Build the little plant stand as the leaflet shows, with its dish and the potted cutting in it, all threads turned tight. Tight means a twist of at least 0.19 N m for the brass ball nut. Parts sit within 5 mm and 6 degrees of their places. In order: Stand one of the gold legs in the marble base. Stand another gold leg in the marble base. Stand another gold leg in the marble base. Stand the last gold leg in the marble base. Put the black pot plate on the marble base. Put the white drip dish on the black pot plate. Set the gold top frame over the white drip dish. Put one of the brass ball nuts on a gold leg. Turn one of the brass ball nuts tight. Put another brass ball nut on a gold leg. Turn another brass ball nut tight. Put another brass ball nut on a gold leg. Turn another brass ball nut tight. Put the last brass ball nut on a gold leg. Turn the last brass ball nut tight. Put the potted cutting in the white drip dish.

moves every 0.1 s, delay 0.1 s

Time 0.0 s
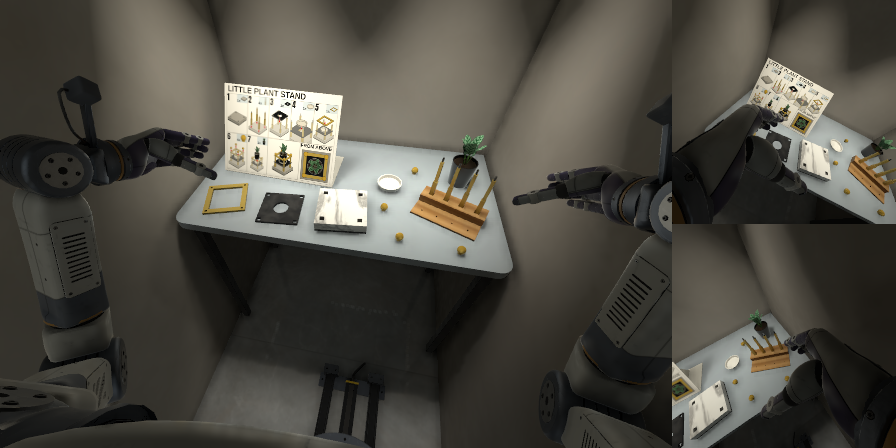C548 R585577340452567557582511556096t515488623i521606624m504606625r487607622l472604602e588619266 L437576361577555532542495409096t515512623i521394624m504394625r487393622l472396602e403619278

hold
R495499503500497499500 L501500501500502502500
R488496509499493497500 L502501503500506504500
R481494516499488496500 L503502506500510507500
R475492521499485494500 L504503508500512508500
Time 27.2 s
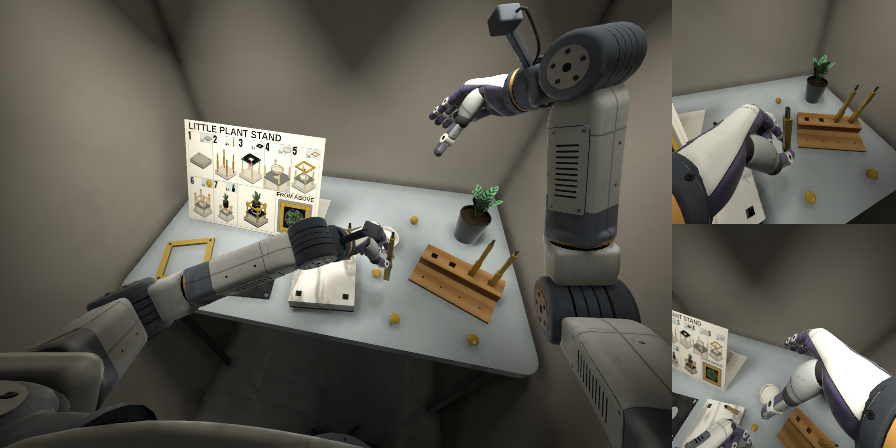C548 R546566368448585510519500598096t515488623i521606624m504606625r487607622l472604602e586593294 L525627338561578485476500403002t515466624i516442625m507456566r490460559l480462556e412611298

L454515484499490501500
L466518488499492500500e470497472
L478518492500494500500e481499479
L491512496e493501489
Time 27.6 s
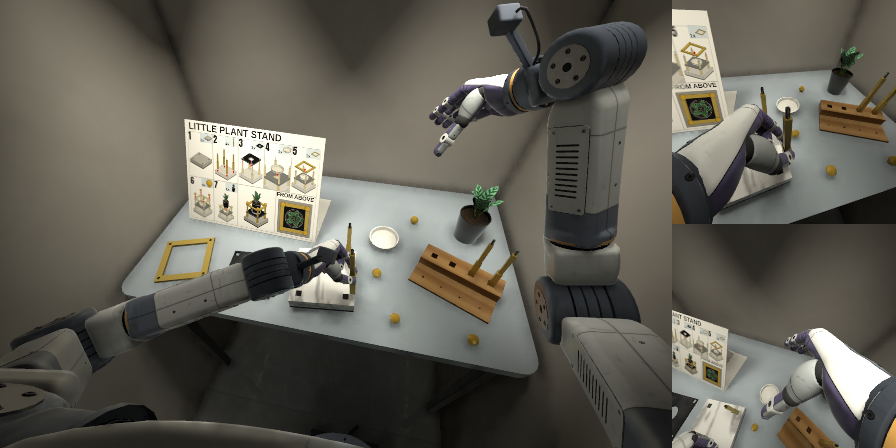C548 R546566368448585510519500598096t515488623i521606624m504606625r487607622l472604602e586593294 L506632332562578493489500401002t515466624i516442625m507456566r490460559l480462556e395610285

L498504499500499500500e498500496
hold
hold
L500500500500498501500
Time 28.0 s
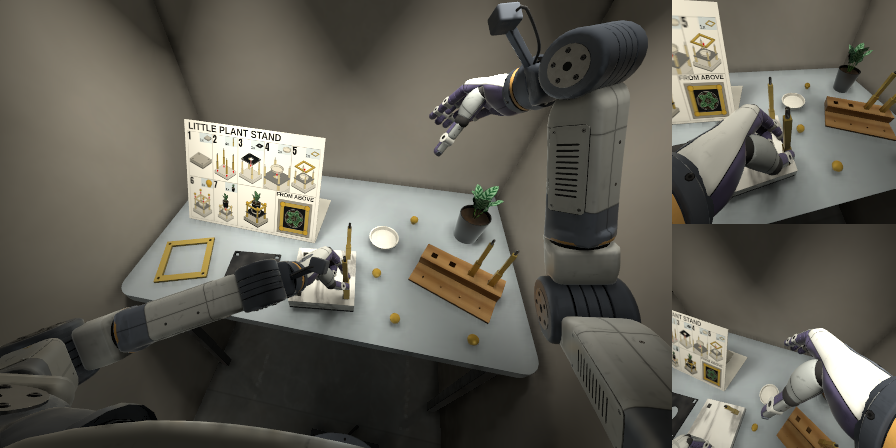C548 R546566368448585510519500598096t515488623i521606624m504606625r487607622l472604602e585593294 L504635330562578495491500400002t515466624i516442625m507456566r490460559l480462556e393610281

L500499500500497502500
L501499500500497503500
L501499501500497503500
L501499500500497502500
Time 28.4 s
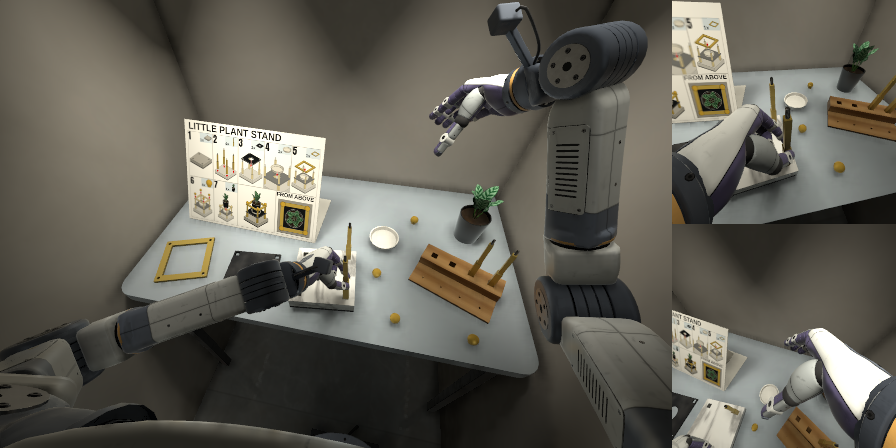C548 R546566368448585510519500598096t515488623i521606624m504606625r487607622l472604602e585593294 L504635331560580497495500400002t515466624i516442625m507456566r490460559l480462556e395611282

L500499500500497502500
L500502500500498502500
L501505500500499501500
L500510499
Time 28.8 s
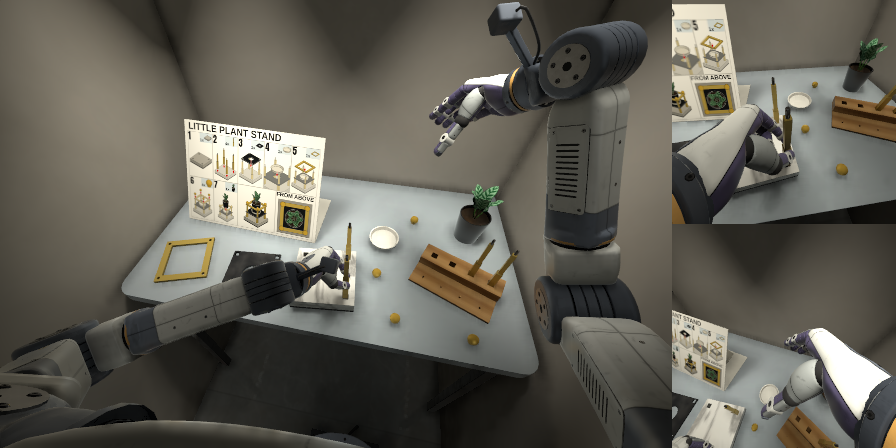C548 R546566368448585510519500598096t515488623i521606624m504606625r487607622l472604602e585593294 L504635331558581499499500400002t515466624i516442625m507456566r490460559l480462556e397613282

L500513500
L500515500
L500515500
L500510500
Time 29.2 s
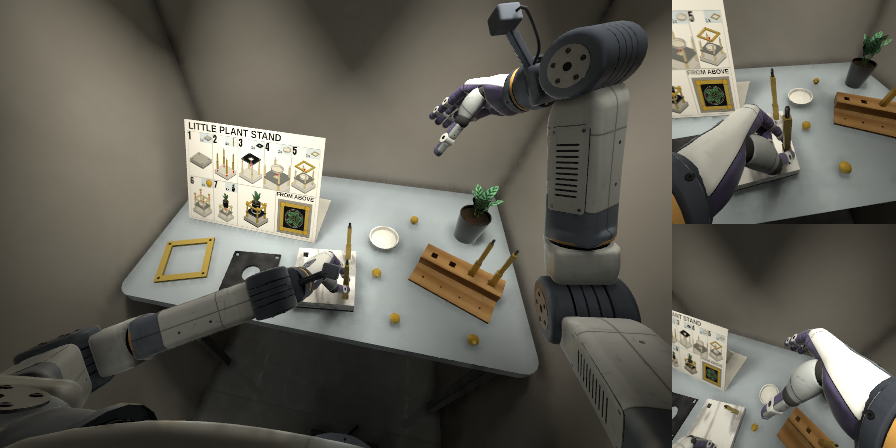C548 R546566368448585510519500598096t515488623i521606624m504606625r487607622l472604602e585593294 L504640331558582499499500400002t515466624i516442625m507456566r490460559l480462556e397614280

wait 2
Lt501492497i501508497l500501501
Lt500497499i500503499l500500501
L499500500t500501500i500499500l500499500
Lt500503500i500497500l500499500
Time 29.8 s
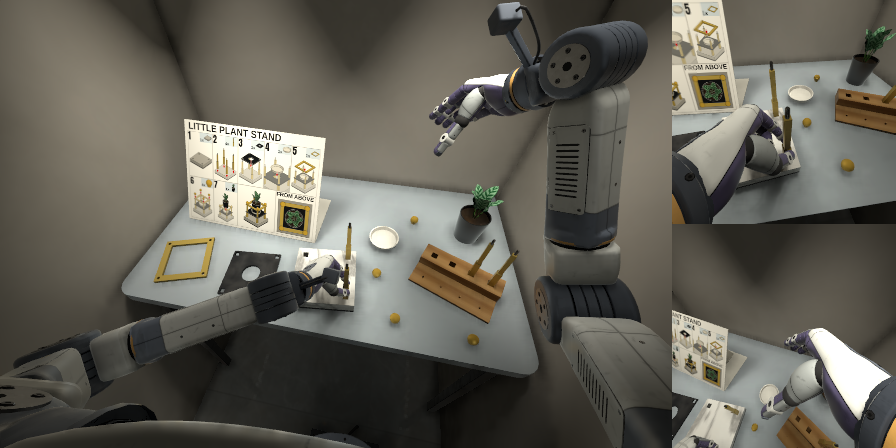C548 R546566368448585510519500598096t515488623i521606624m504606625r487607622l472604602e585593294 L504643331558582499499500400003t515467624i516442625m507456566r490460559l479463557e397615279

Lt500505500i500495500
Lt500511500i499487500m500501503r500500502l500500501
Lt500507500i499490500m500502504l500500502
Lm500502504r500499504
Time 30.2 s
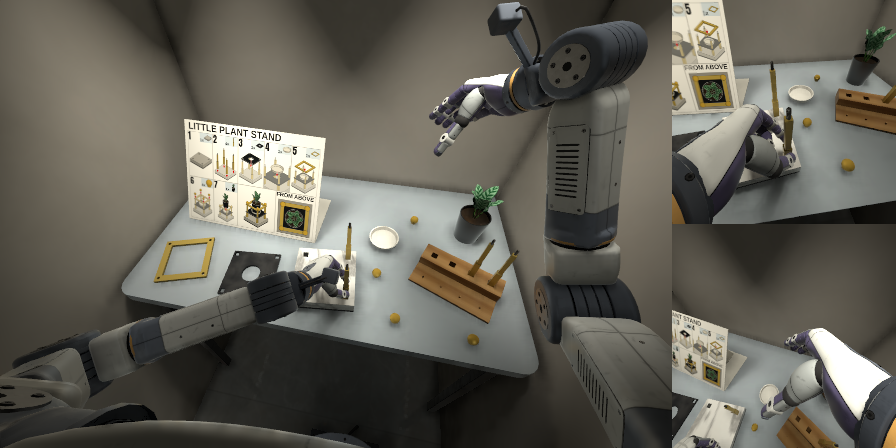C548 R546566368448585510519500598096t515488623i521606624m504606625r487607622l472604602e585593294 L504643331558582499499500400012t514473624i516436625m507457567r490460559l479462557e397614279

Lm500499505r500500504
Lr500499503l501499501
Lm500499502r500500502
Lm499499501r500500502
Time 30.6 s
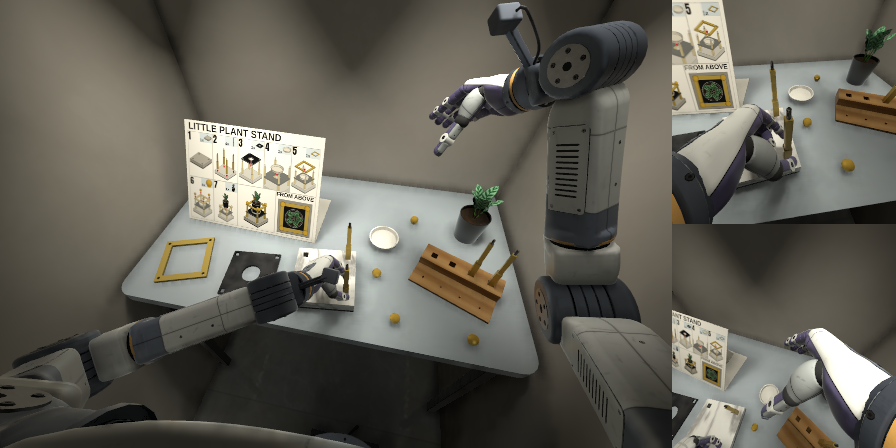C548 R546566368448585510519500598096t515488623i521606624m504606625r487607622l472604602e585593294 L504643331558582499499500400019t514477624i515429625m507457573r490459564l479461559e397614279

hold
hold
Lm500500501
L500499500
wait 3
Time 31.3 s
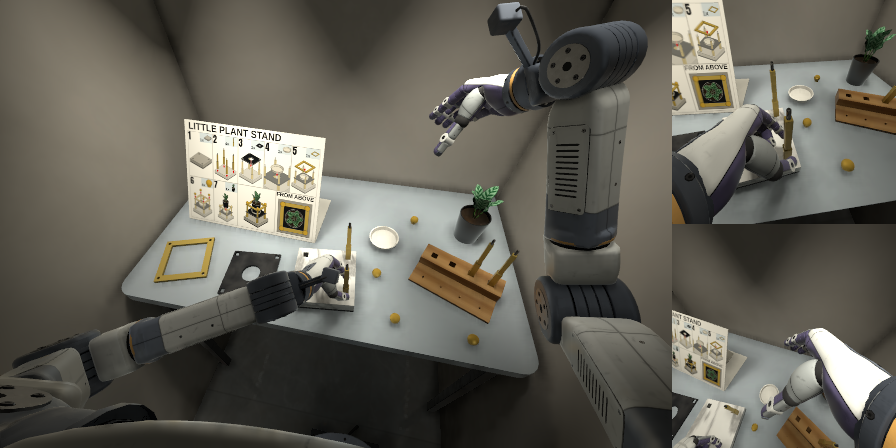C548 R546566368448585510519500598096t515488623i521606624m504606625r487607622l472604602e585593294 L504643331558582499499500400019t514477624i515429625m506457574r490459566l479461559e397614279

L494491500
L487482500e486487505
L483476500e482481506
L482473502500502500500
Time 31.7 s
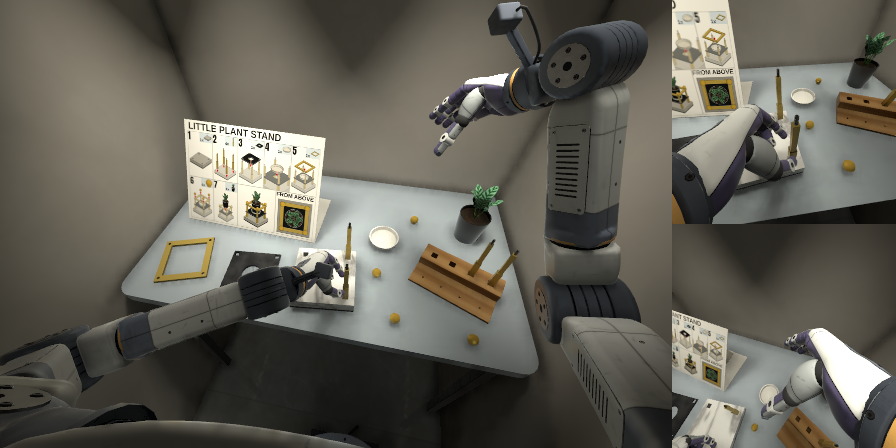C548 R546566368448585510519500598096t515488623i521606624m504606625r487607622l472604602e585593294 L499636331558582500499500400019t514477624i515429625m506457574r490459566l479461559e392610280

L483465506500506499500
L488458512500510499500
L505460519500513499500
L524466524499515499500
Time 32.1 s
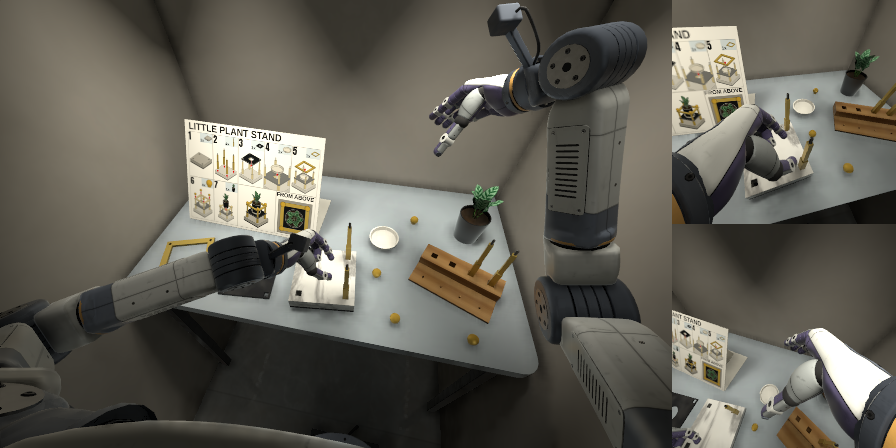C548 R546566368448585510519500598096t515488623i521606624m504606625r487607622l472604602e586593294 L496621336558581492486500401019t514477624i515429625m506457574r490459566l479461559e387598288

L539479525499515498500
L548489523500513498500
L552497519500511499500
L552502516500509499500
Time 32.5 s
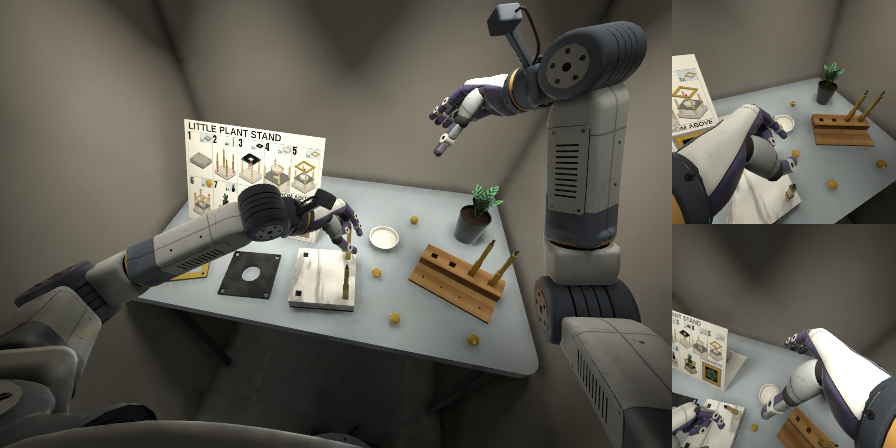C548 R546566368448585510519500598096t515488623i521606624m504606625r487607622l472604602e585593294 L514615344557580480467500406019t514477624i515429625m506457574r490459566l479461559e403600303

L553506514500508499500e547505525
L553509512500507499500
L552511511500506499500
L552513509500506499500
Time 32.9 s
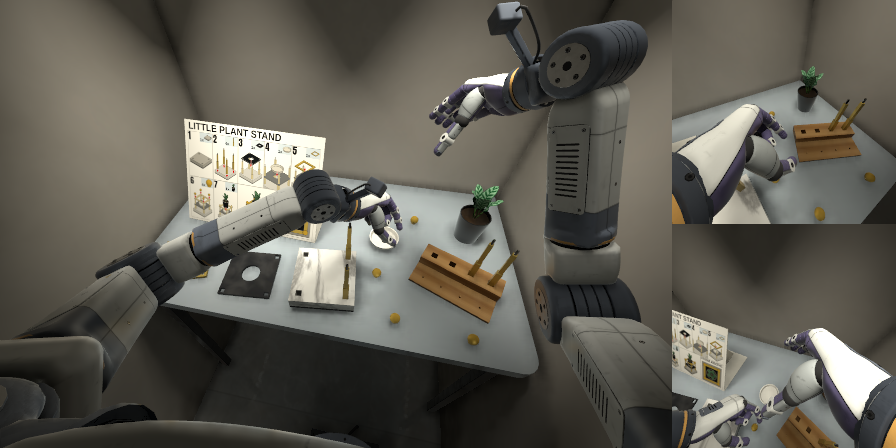C548 R546566368448585510519500598096t515488623i521606624m504606625r487607622l472604602e585593294 L534617349556579474457500410019t514477624i515429625m506457574r490459566l479461559e418601311

L552514508500505499500
L551516506500504500500
L551519505500504500500
L551521504500504499500
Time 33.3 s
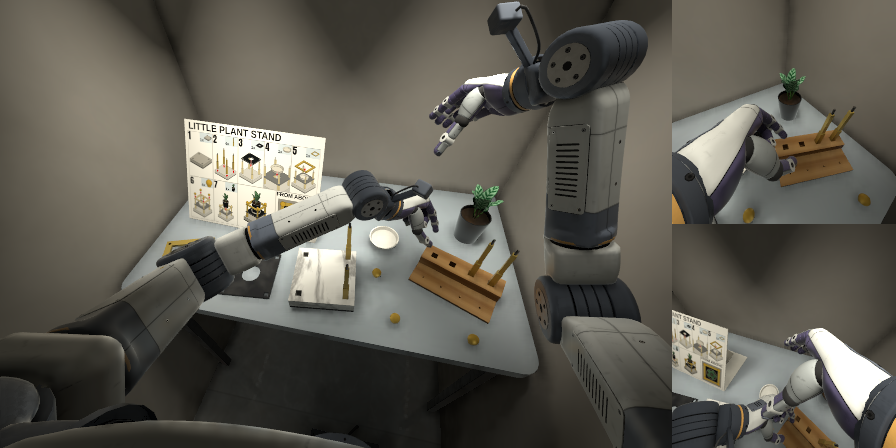C548 R546566368448585510519500598096t515488623i521606624m504606625r487607622l472604602e585593294 L556623352553579469450499413019t514477624i515429625m506457574r490459566l479461559e439602316

L549523502500504499500e547496499
L546524499501504500500
L535522497501503500500
L523518496e523497496
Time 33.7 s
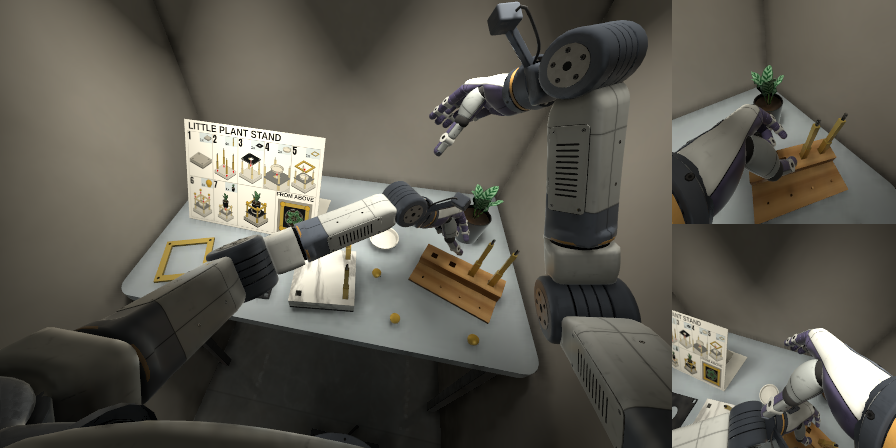C548 R546566368448585510519500598096t515488623i521606624m504606625r487607622l472604602e585593294 L576632352551578465444500417019t514477624i515429625m506457574r490459566l479461559e459600315

L511512497500500500500e510497499
hold
hold
hold
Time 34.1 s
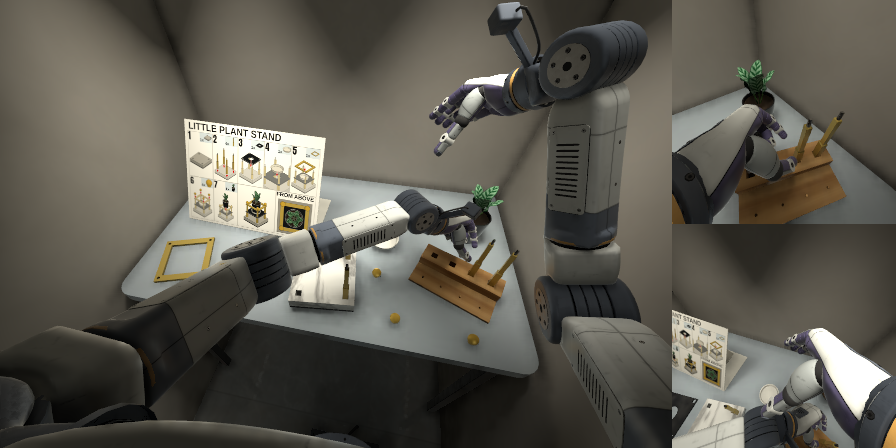C548 R546566368448585510519500598096t515488623i521606624m504606625r487607622l472604602e586593294 L580636352551578464443500418019t514477624i515429625m506457574r490459566l479461559e466599315

L504507497e502498500
L508513494500501499500e505496501
L510516493e507495501
L510515494e509494501
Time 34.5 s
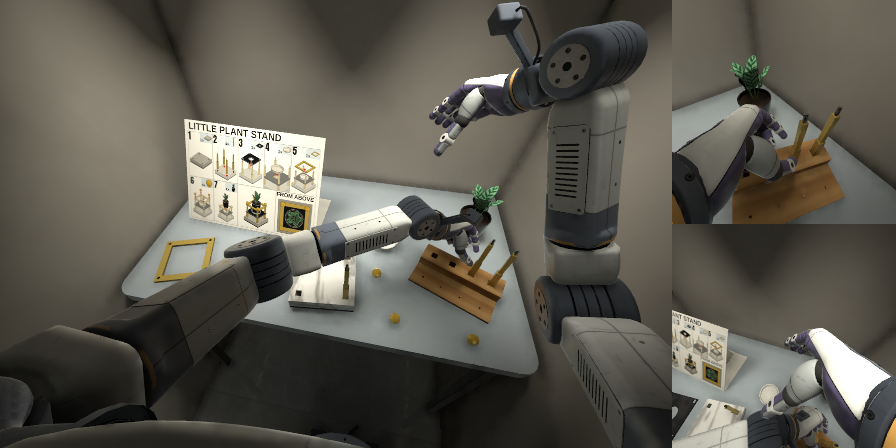C548 R546566368448585510519500598096t515488623i521606624m504606625r487607622l472604602e585593294 L583640350552578464442500418019t514477624i515429625m506457574r490459566l479461559e468598315

L509513494e509495500
L507511495e508497500
L504507497
hold
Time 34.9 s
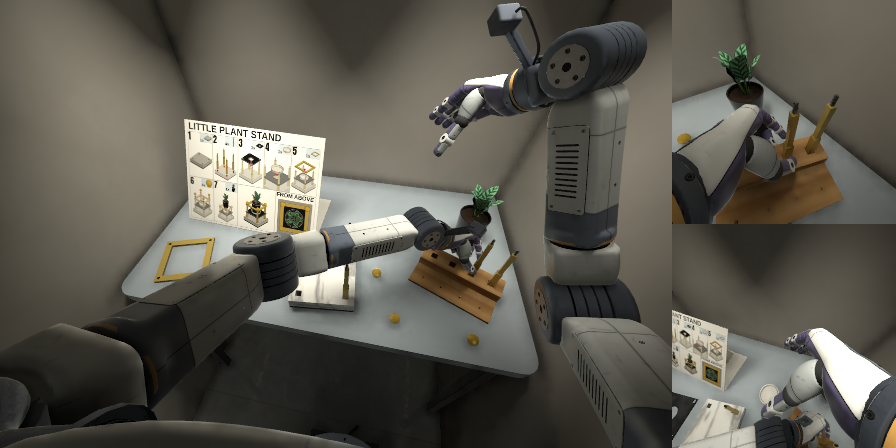C548 R546566368448585510519500598096t515488623i521606624m504606625r487607622l472604602e585593294 L586645348552578464442500418019t514477624i515429625m506457574r490459566l479461559e470596315

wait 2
Lt501497500i500504500
hold
Lt501497500i500504500
Lt500497501i500504500
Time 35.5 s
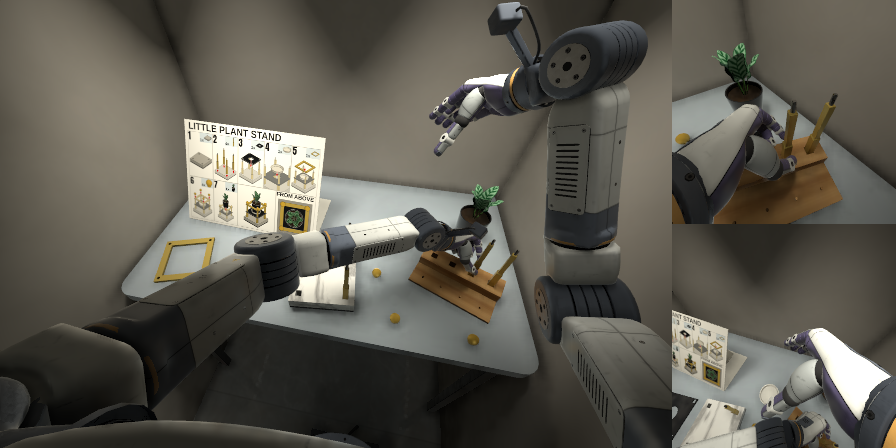C548 R546566368448585510519500598096t515488623i521606624m504606625r487607622l472604602e585593294 L586645348552578464443500418016t515475624i515432625m506457574r490459566l479461559e471596315

Li500504500
Lt500497500i500505500
Lt500495500i500505500
Lt500495500i500505500
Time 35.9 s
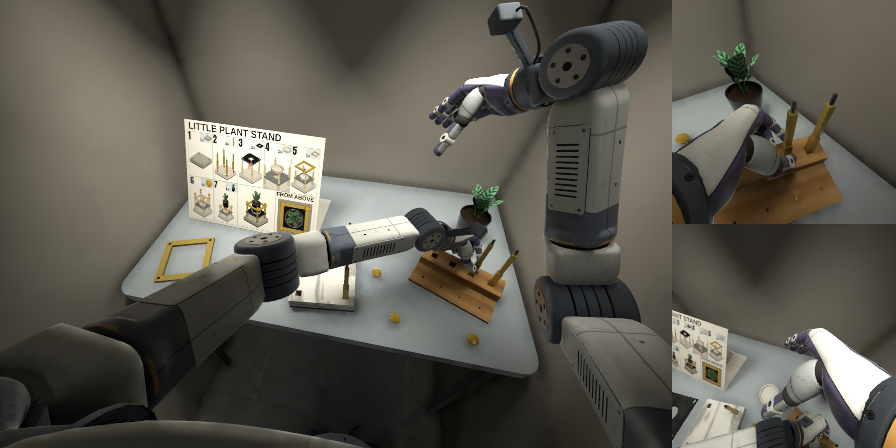C548 R546566368448585510519500598096t515488623i521606624m504606625r487607622l472604602e585593294 L586645348552578464443500418011t515472625i515436625m506456574r490459566l479461559e471596315

Lt500496500i501505500
Lt500495500i501505500
Lt500499500i500501500
Lt500495498i500505498m500500499r500500499
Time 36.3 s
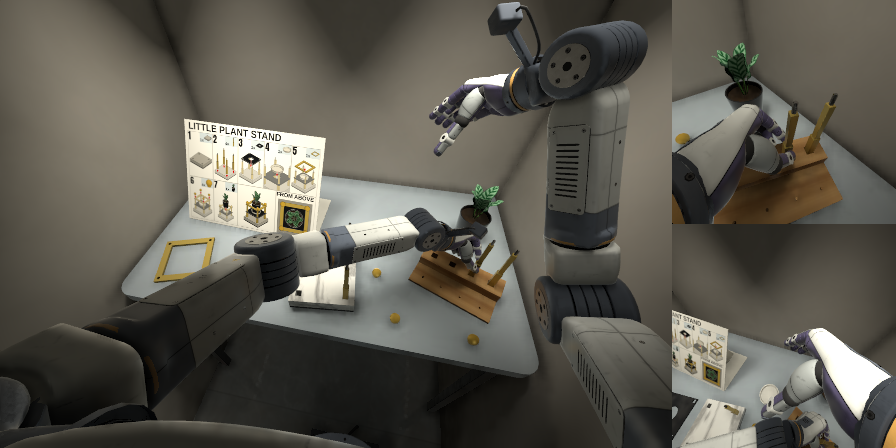C548 R546566368448585510519500598096t515488623i521606624m504606625r487607622l472604602e585593294 L586645348552578464443500418004t515468625i516441626m506456574r490459566l479461559e471596315

Lt500491497i501509497m500500497r500500497l500500498
Lt501488496i502511496
Lm500500497r500500497l501500497
Li502511496m500500497r500500497
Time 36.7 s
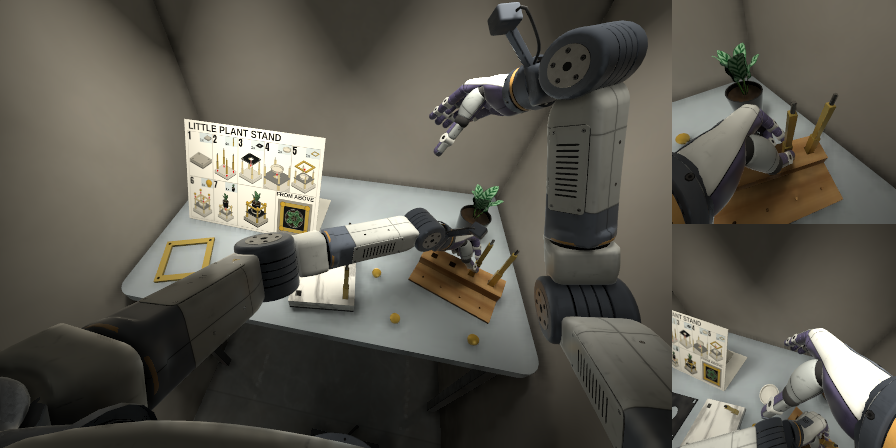C548 R546566368448585510519500598096t515488623i521606624m504606625r487607622l472604602e585593294 L586645348552578464443500418002t515466624i516442625m506456572r490459563l479461558e471596315

Lm500500497l501500498
Lm500500497r500500497l500500498
hold
Lm500500498l501501501
Ll501500502
Ll501500502
Ll501500502
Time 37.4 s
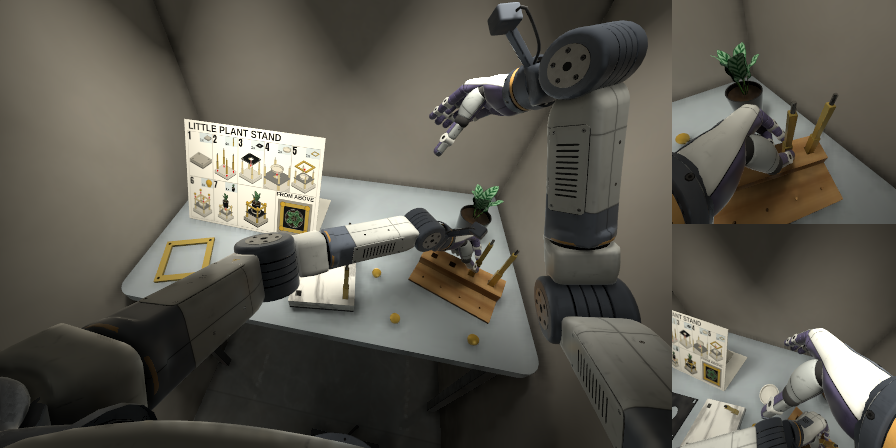C548 R546566368448585510519500598096t515488623i521606624m504606625r487607622l472604602e585593294 L586645348552578464443500418002t515466624i516442625m506456567r491460559l480461556e471596315

hold
Ll501501501
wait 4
L500491500e498492506
L500482500e496484512
L500478501e495480514
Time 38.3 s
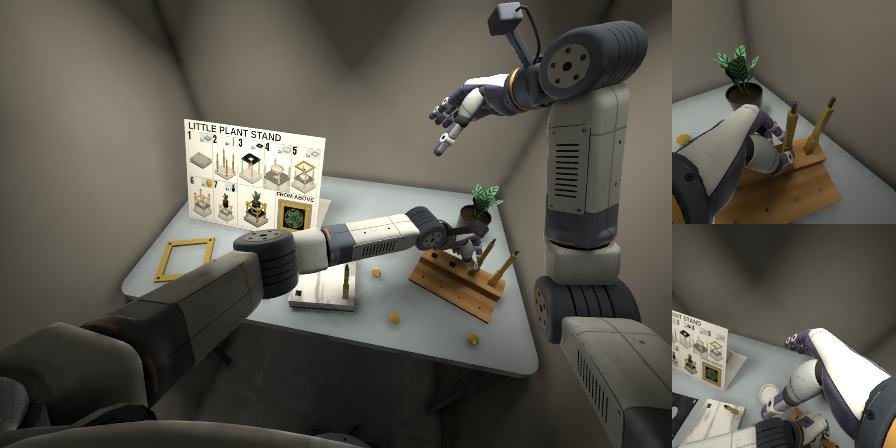C548 R546566368448585510519500598096t515488623i521606624m504606625r487607622l472604602e585593294 L586641347552578464443501418002t515466624i516442625m506456567r491460559l480462557e470593317

L499480500e495482512
L499487500e497488507
L500495500
hold
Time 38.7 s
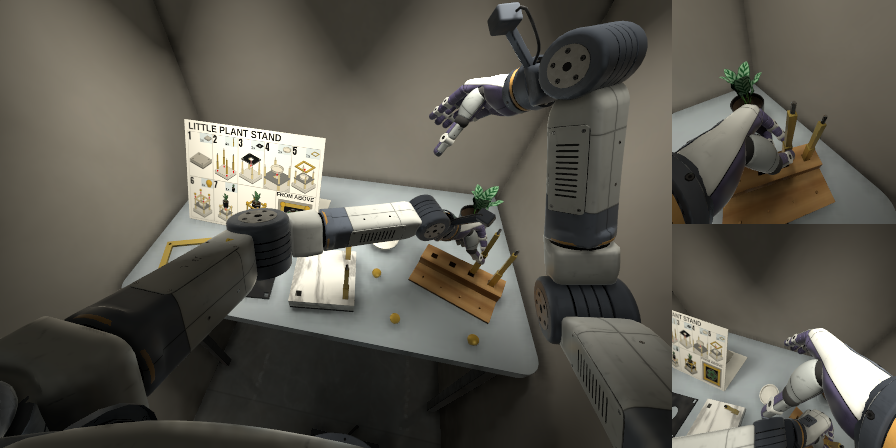C548 R546566368448585510519500598096t515488623i521606624m504606625r487607622l472604602e585593294 L586636348552578464443500418002t515466624i516442625m506456567r491460559l480462557e468588320

hold
L492491498500499500500
L482482495500497500500
L468477494500495500500
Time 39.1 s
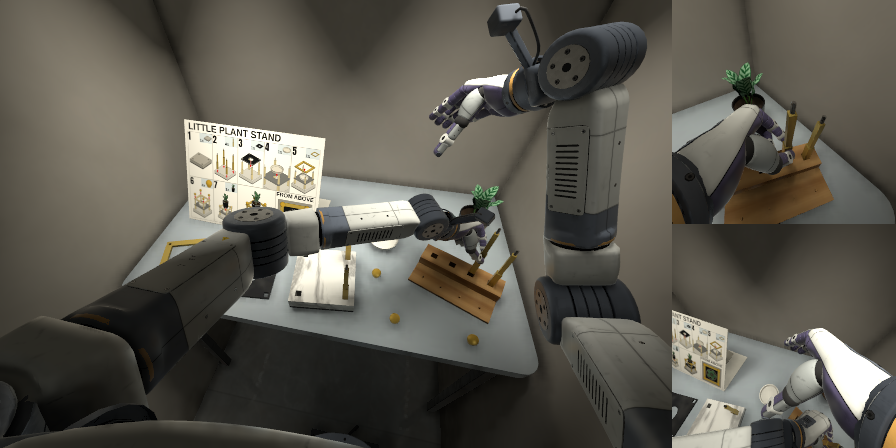C548 R546566368448585510519500598096t515488623i521606624m504606625r487607622l472604602e585593294 L584633347552578465444500417002t515466624i516442625m506456567r491460559l480462557e466588321

L458477492500495500500
L452479492500495500500
L451483493499495500500e449498503
L450485495499495500500e449497500
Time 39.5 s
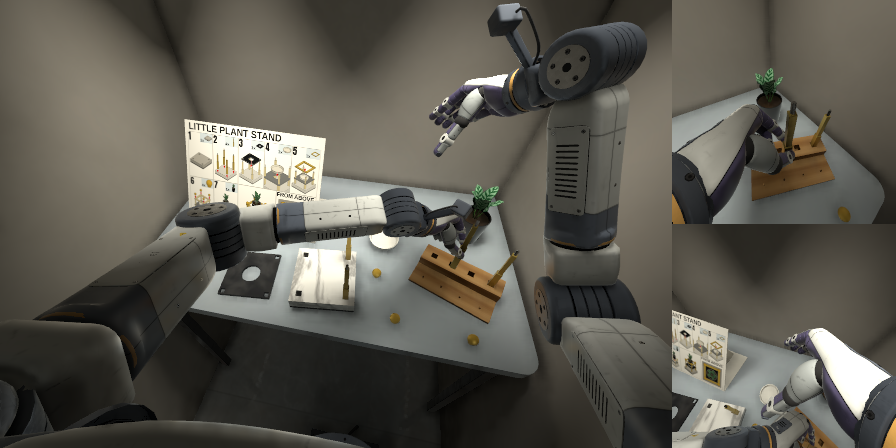C548 R546566368448585510519500598096t515488623i521606624m504606625r487607622l472604602e586593294 L564623344555578470451501413002t515466624i516442625m506456567r491460559l480462557e443588324

L448487497500495501500e450496497
L447490498500495501500e450496493
L448491500499495500500e451494490
L447494502499494500500e451493487
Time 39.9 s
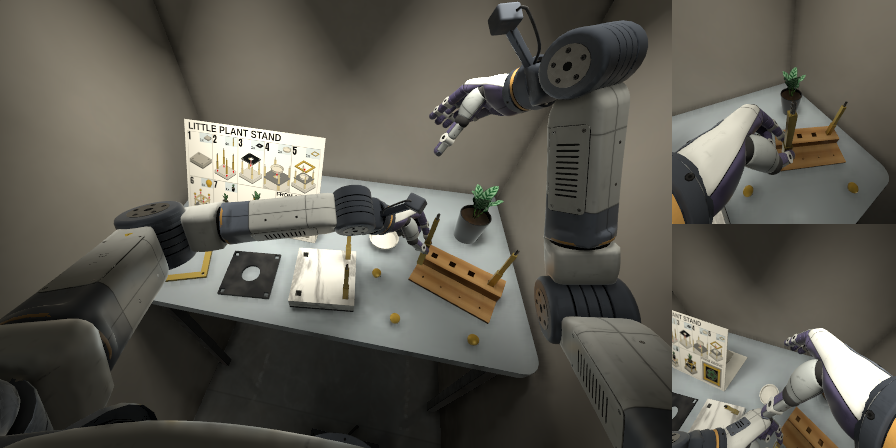C548 R546566368448585510519500598096t515488623i521606624m504606625r487607622l472604602e585593294 L545619343557578474458501409002t515466624i516442625m506456567r491460559l480462557e427587322

L448495504499494500500
L447498506499495500500
L448500508500495500500
L448502510500494500500
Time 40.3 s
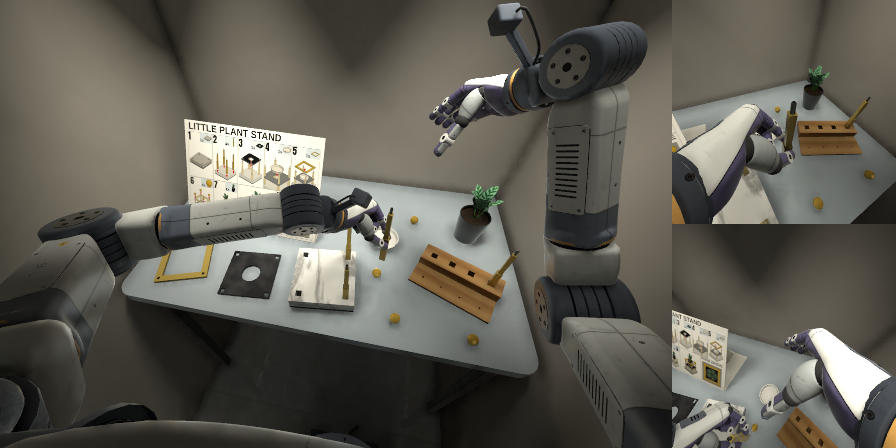C548 R546566368448585510519500598096t515488623i521606624m504606625r487607622l472604602e585593294 L522617345559578479466500406002t515466624i516442625m506456567r491460559l480462557e406584316

L449504512500494500500e461486477
L449507514500493501500e464484477
L451509515499493500500
L453514517499493500500
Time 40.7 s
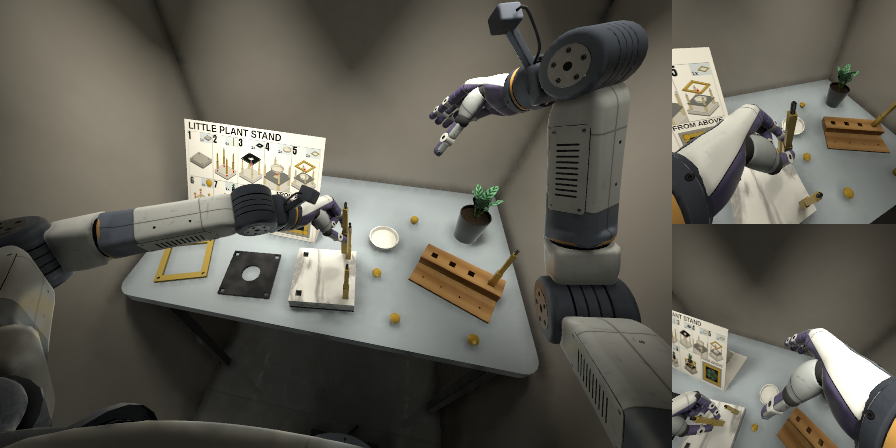C548 R546566368448585510519500598096t515488623i521606624m504606625r487607622l472604602e585593294 L501619351561578485476501403002t515466624i516442625m506456567r491460559l480462557e389579305

L454518520500493500500
L459523519500492500500
L465528518500492500500
L477528513500494501500
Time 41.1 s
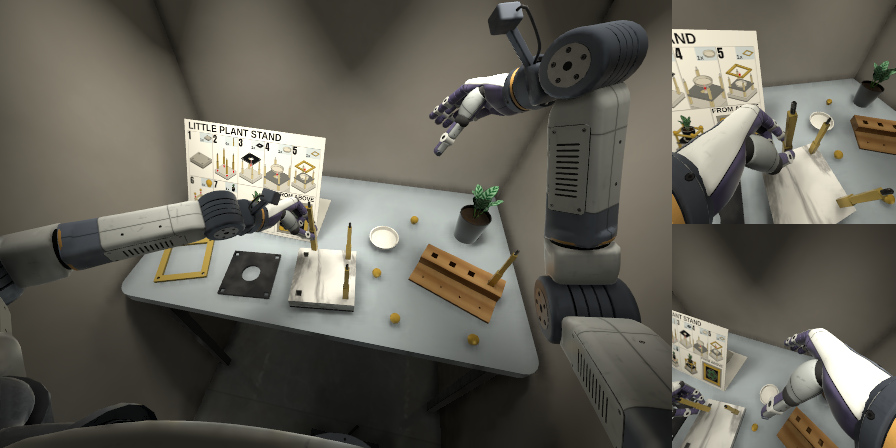C548 R546566368448585510519500598096t515488623i521606624m504606625r487607622l472604602e586593294 L482627359562578491486500401002t515466624i516442625m506456567r491460559l480462557e380576296

L488523508500496501500
L496513503500497500500
hold
L500500500
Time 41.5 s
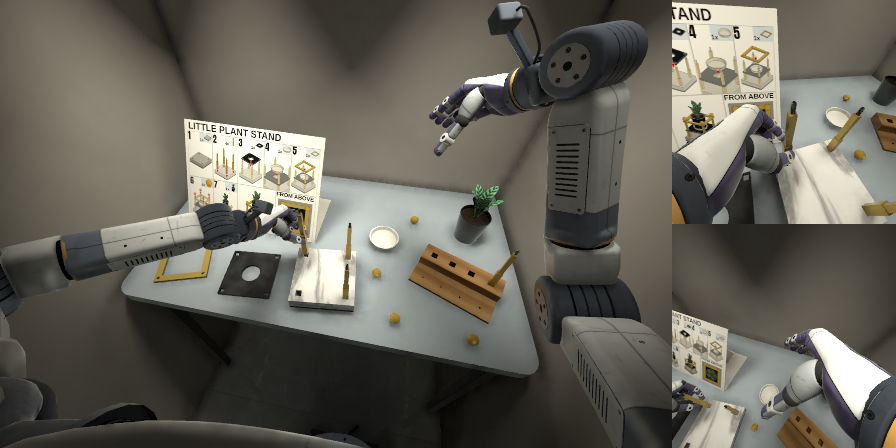C548 R546566368448585510519500598096t515488623i521606624m504606625r487607622l472604602e585593294 L477635362563578495492500400002t515466624i516442625m506456567r491460559l480462557e379578294

hold
hold
L500501500500499500500
L500501500500497501500
L500502500499496501500
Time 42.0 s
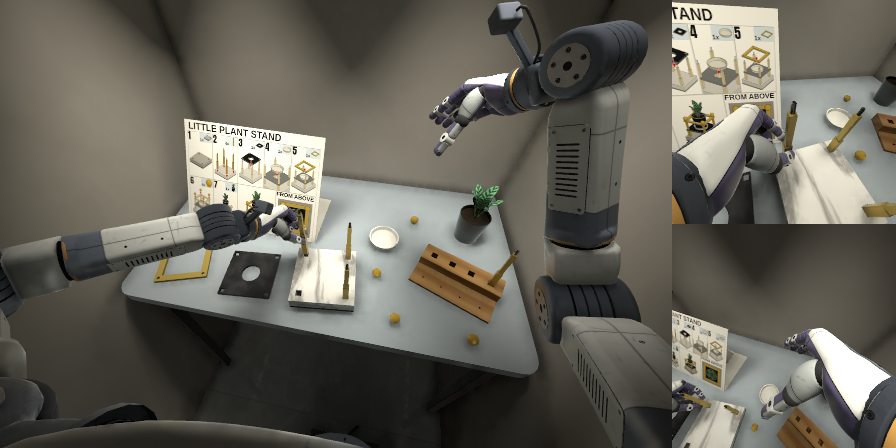C548 R546566368448585510519500598096t515488623i521606624m504606625r487607622l472604602e585593294 L477635362563578495493500400002t515466624i516442625m506456567r491460559l480462557e379579293

L500501500499496500500
L500502500499496500500
L500502500500497501500
L500504500500498501500
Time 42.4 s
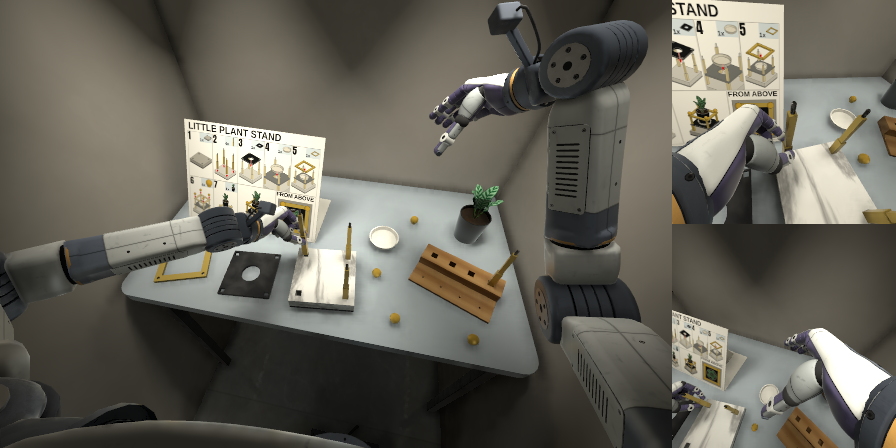C548 R546566368448585510519500598096t515488623i521606624m504606625r487607622l472604602e585593294 L477636362562578498498499400002t515466624i516442625m506456567r491460559l480462557e379581293

L500506500
L500510500500499500500e502502501
L500513500
L500516500
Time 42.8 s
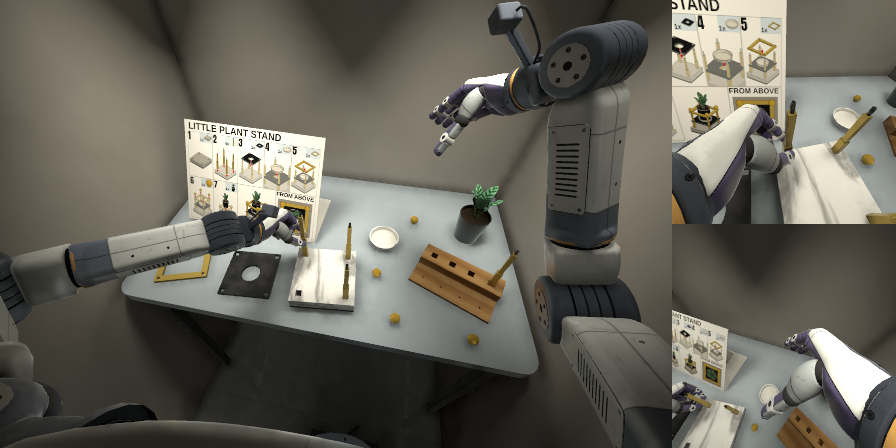C548 R546566368448585510519500598096t515488623i521606624m504606625r487607622l472604602e585593294 L477639362562579499501499400002t515466624i516442625m506456567r491460559l480462557e380582293

L500515500
L500510500
hold
hold
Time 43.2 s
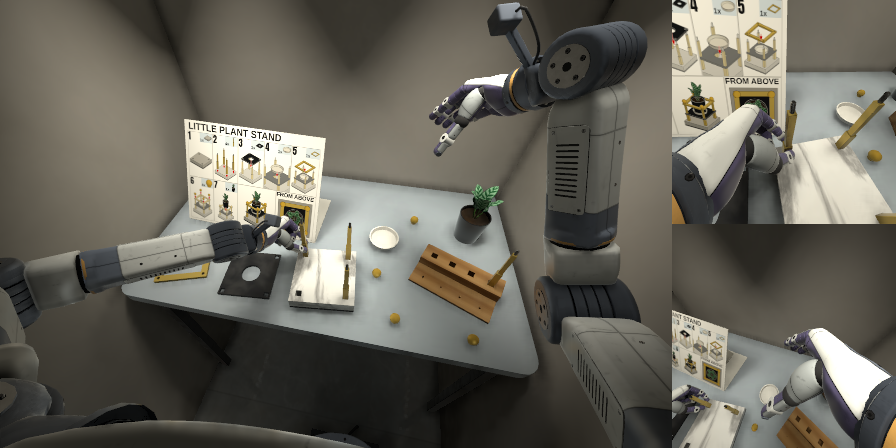C548 R546566368448585510519500598096t515488623i521606624m504606625r487607622l472604602e585593294 L477645362562579499501499400002t515466624i516442625m506456567r491460559l480462557e381585293

Lt501492497i501508497l500501501
Lt500497499i500503499l500500501
L500500500t500501500i500499500l500499500
Lt500503500i500497500l500499499
Lt500505500i500495500
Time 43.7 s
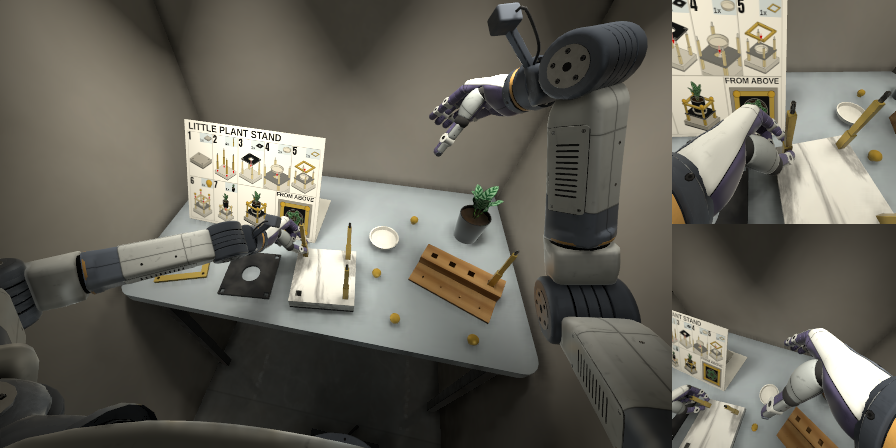C548 R546566368448585510519500598096t515488623i521606624m504606625r487607622l472604602e585593294 L477645362562579500501499400005t515468624i516441625m506456567r491460559l479462557e381585293

Lt500511500i499487500m500500502r500500502l500500501
Lt500508500i499490500r500500504
Lt500504500m500500502
Lm500500502r499500503l500500501
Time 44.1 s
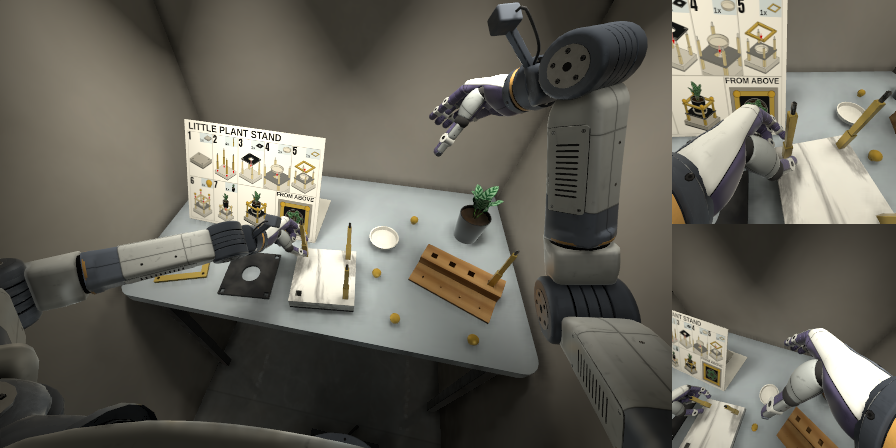C548 R546566368448585510519500598096t515488623i521606624m504606625r487607622l472604602e585593294 L477645362562579500501499400020t515477624i515430625m506456569r491460562l479462558e381585293

Lm500500502
Lm500500502r500500502l500499501
Lm500500502r500500502l500499501
Lm500500502r500500502
L499499500m500500502
Lm500500502
Lm500500502
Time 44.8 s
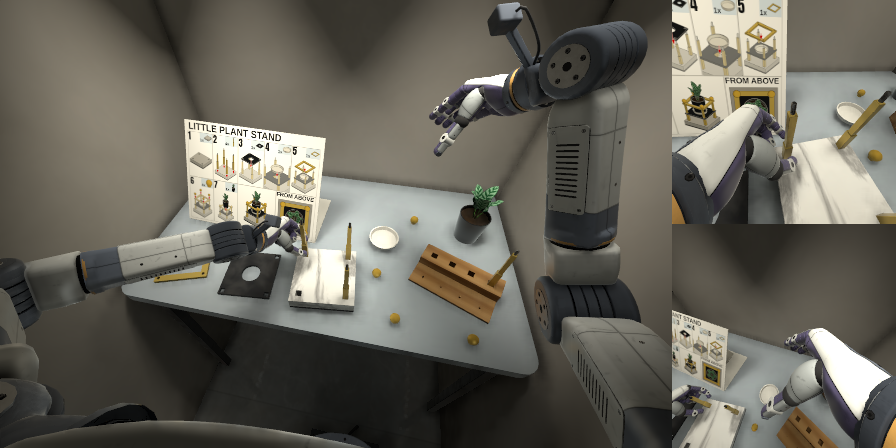C548 R546566368448585510519500598096t515488623i521606624m504606625r487607622l472604602e585593294 L477645362562579500501499400019t515477624i515429625m506456572r490460566l478461559e381585293

hold
hold
R506497508500504501500 L493491500
R513495517501508503500 L486482500
R519496527501512504500 L481476501
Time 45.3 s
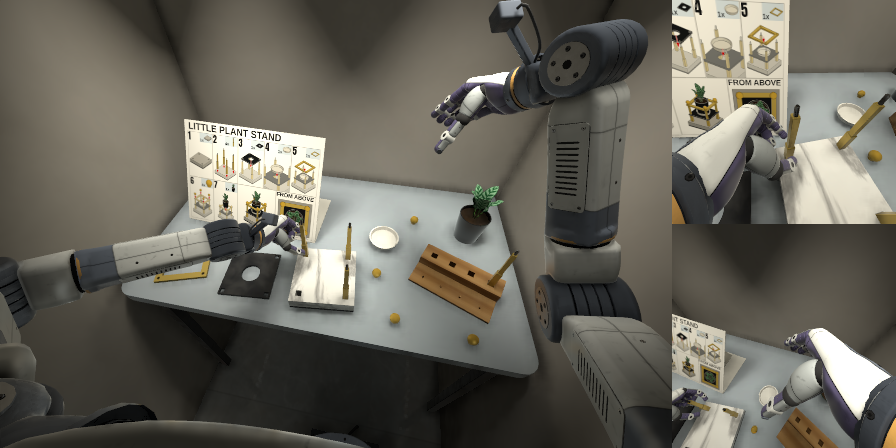C548 R548565371447584513524500597096t515488623i521606624m504606625r487607622l472604602e585592295 L474641362562579500501499400019t515477624i515429625m506456574r490460566l478461560e379582292

R523500534502515505500 L482473500499501500500
R525502533502517505500 L487462500499503500500
R524502527503517506500e504499499 L496454500500504500500
R521501517504518506500e505502497 L514454499500505500500
